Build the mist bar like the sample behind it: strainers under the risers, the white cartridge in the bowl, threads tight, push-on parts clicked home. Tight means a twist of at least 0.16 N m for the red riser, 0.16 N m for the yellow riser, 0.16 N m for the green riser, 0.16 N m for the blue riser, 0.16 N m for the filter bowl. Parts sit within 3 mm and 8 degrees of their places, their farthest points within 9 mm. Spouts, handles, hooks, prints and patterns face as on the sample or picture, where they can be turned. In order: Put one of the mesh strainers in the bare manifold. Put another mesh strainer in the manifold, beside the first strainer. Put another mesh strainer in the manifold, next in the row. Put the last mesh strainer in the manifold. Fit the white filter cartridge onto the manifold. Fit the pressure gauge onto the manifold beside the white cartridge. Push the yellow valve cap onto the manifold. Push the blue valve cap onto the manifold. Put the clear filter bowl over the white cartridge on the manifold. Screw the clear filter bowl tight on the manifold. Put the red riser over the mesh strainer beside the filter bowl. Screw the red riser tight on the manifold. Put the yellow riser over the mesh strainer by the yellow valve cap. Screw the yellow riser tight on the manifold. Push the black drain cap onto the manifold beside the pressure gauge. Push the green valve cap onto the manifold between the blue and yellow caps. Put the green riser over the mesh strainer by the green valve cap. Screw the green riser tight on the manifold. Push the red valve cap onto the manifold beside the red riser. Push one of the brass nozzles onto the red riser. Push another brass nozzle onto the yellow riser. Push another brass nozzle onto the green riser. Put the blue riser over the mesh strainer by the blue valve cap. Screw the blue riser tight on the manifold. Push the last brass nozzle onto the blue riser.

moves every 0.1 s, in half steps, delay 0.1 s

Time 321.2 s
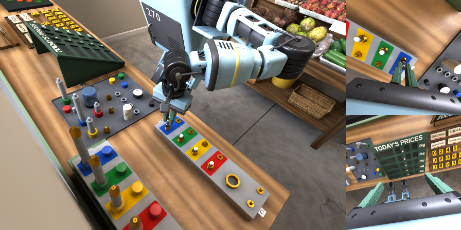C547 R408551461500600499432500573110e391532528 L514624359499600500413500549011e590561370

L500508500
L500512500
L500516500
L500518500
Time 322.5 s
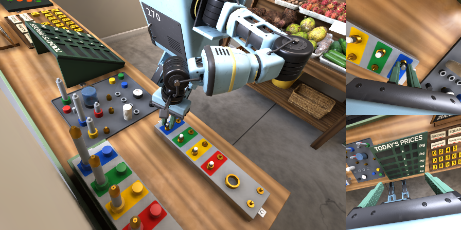C547 R408551461500600499432500573110e391532528 L514630359500600500413500549022e589562370

hold
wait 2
L500488500
L499474502e500488500
L488456505500502500500
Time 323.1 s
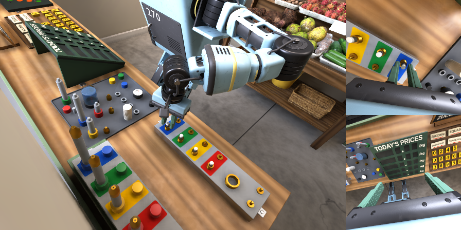C547 R408551461500600499432500573110e391532528 L514628359499600500413500549022e589562370

L469446511500502500524
L442454522500502500500
L418474532500502500500
L407492538500504500500e408480473
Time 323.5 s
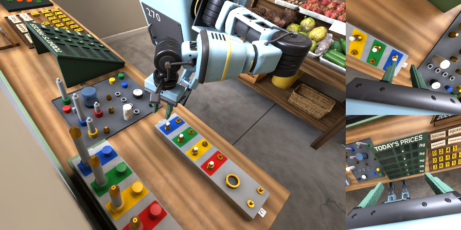C547 R408551461499600499432500573110e391532528 L502618363499600500414500551046e579557366

L405504541502504501500e401480478
L407510538502504501500
L412514536500504500500
L434518527
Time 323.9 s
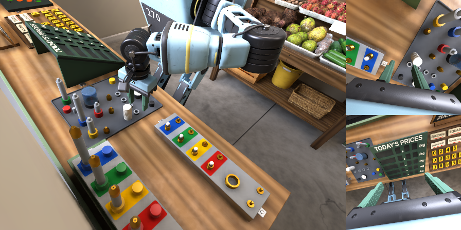C547 R408551461500600499432500573110e391532528 L482620372500600500415500553046e558554362

L460518517
L483514507
L495510502
L500508500
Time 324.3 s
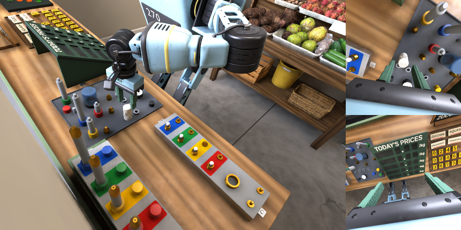C547 R408551461500600499432500573110e391532528 L477623374500600500415500553046e552555362

L500506500
L500504500
hold
hold
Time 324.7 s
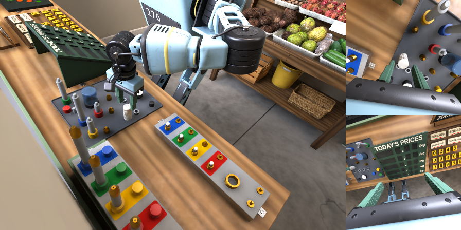C547 R408551461500600499432500573110e391532528 L477624374500600500415500553046e552556362

hold
L501514498
L501530498
L500540500e494514499
L500540500e491510500
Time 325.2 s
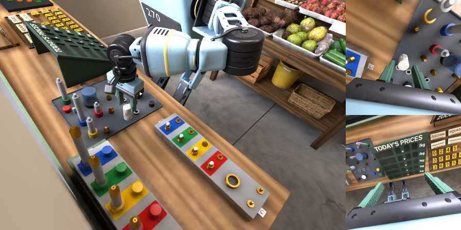C547 R408551461500600499432500573110e391532528 L477628374500600500415500553046e551558362

L500528500
L500514500
hold
L502502501
